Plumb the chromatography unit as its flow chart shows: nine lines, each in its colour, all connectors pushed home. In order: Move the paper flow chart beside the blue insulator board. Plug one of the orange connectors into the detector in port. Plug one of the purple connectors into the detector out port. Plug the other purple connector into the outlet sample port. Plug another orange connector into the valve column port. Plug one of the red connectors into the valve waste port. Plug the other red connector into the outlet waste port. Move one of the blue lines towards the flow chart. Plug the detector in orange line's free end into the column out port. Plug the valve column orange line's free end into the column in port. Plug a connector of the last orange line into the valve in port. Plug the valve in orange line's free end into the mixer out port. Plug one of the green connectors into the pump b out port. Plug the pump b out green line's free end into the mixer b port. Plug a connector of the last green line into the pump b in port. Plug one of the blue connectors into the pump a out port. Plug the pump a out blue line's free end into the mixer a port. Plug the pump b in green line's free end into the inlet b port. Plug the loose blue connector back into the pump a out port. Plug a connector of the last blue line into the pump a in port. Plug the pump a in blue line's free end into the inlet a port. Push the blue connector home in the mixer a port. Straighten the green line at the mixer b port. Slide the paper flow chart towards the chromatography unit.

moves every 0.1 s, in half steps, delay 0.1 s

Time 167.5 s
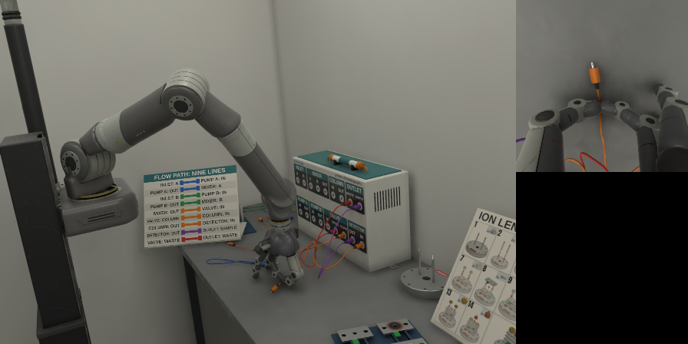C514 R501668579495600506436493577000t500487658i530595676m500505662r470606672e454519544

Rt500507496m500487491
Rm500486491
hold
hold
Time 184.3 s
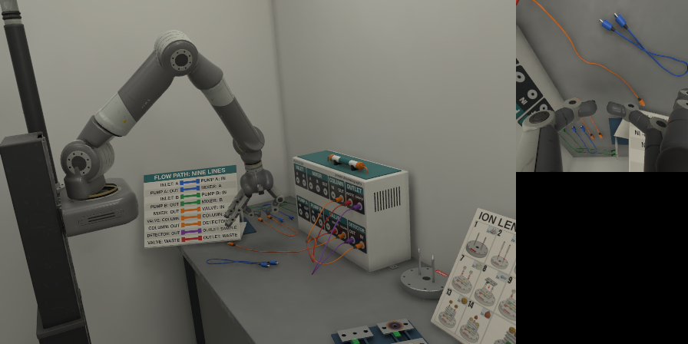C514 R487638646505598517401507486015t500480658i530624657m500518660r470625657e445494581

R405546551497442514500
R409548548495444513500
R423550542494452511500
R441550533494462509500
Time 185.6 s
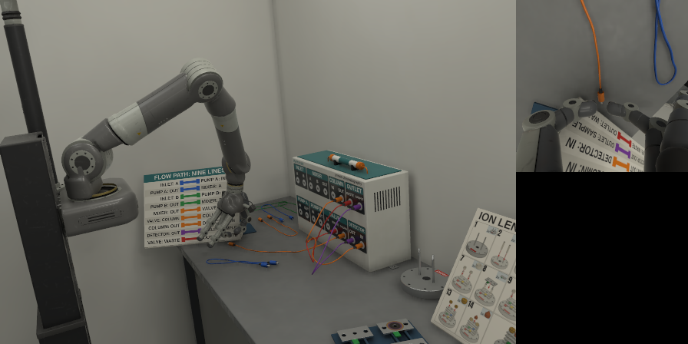C514 R459659660483598508427493432015t500480658i530624657m500518660r470625657e458514594

R503512493500488500500t500503499i500498502m500495498r500496503
R506522491500488500500t500501500i500500499m500500501r500501499
R505530493500488500500m500501501r500502499
R503534496i500502498
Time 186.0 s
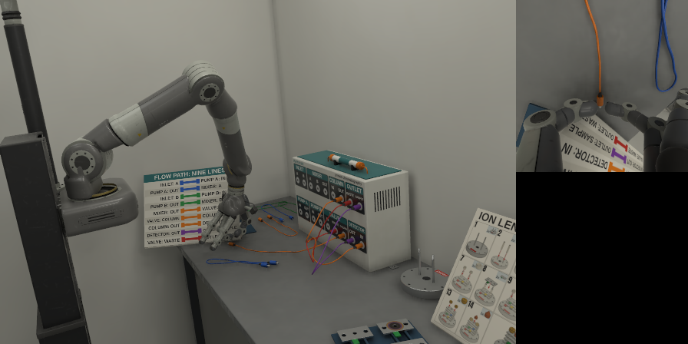C514 R460662659482598507432493427010t500481657i530623659m500515659r470623658e459517594

R500532498i500503497m500501500
R500522498500498498500i500503497
R500514500i500505496
R500508500
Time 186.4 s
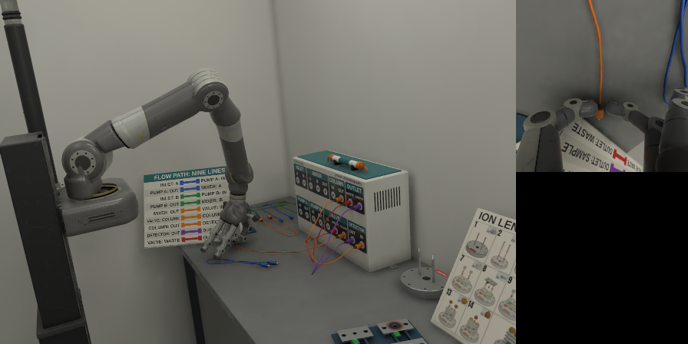C514 R460668658482598506435493424012t500481658i530620661m500517660r470625657e461522596

Ri500505496
Ri500504497
Rt500503501i500502498m500496500
Rt500504501m500495500
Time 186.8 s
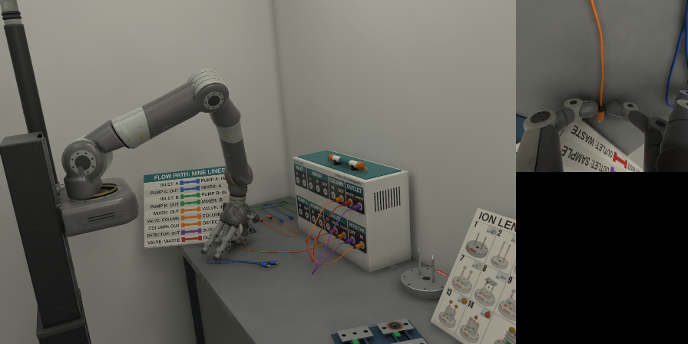C514 R460669659483598506435493424012t500481657i530624657m500517660r470625657e461522596

Rt500504501m500495500
Rt500504500m500495500
Rt500504500m500495500
Rt500504500i500502498m500495500
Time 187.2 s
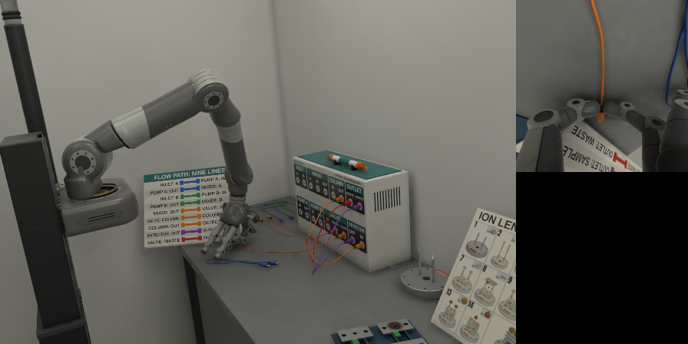C514 R460669659483598506435493424003t500485658i530623659m500511660r470625657e461522596

Rt500501499m500497498
Rt500503498i500499500m500494496r500497502
Ri500498502r500495504
Ri500498502m500494497r500495504
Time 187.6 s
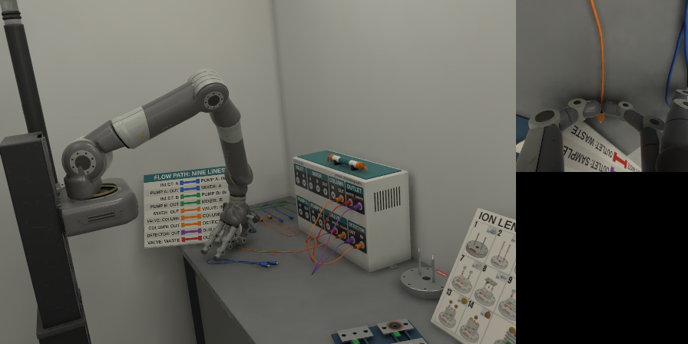C514 R460669658483598506435493424000t500487658i530621660m500509660r470624658e461522596

Ri500499501r500492506
Ri500497502r500492506
R500500500i500496503r500492506
R500498500i500496503r500492505
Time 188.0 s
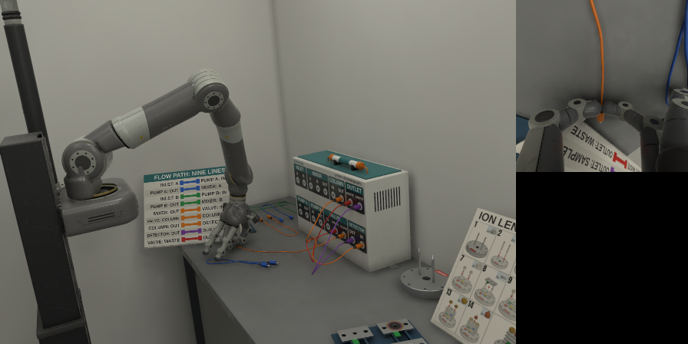C514 R460669658483598506435493424000t500487657i530617663m500509660r470615664e461522596

R500490500i500494504r500492505
R502480498500502500500i500495503
R509462496502508498500i500497502r500498501
R520446490503518496500i500495503r500498501
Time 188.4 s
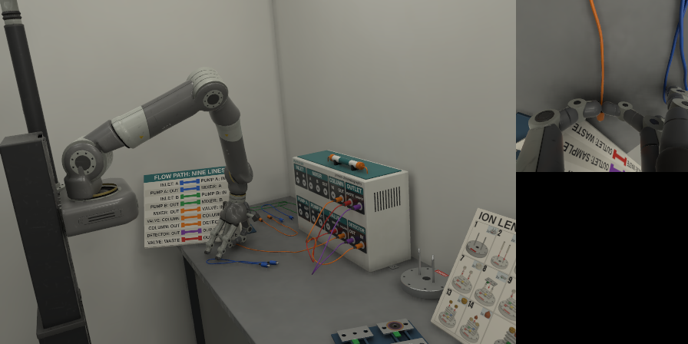C514 R460667658483598506434493425000t500487658i530611668m500509660r470606670e461520595

R543436478503538494500i500494504r500497502
R566432466504556491500i500495503
R584440457503568484500r500499501
R593452451501576482500r500502499
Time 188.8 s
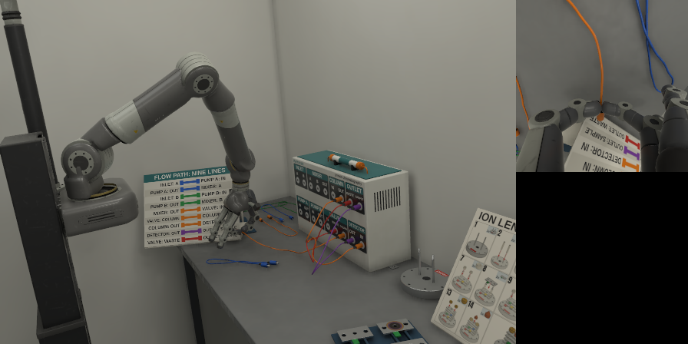C514 R470654654491599512416499446000t500487658i530606671m500509660r470604672e455508587

R597460450501576484500i500502499r500504498
R597460450499574485500i500504498r500505497
R595450451495570485500i500504497r500505497
R590438454491568484500i500503497r500504497
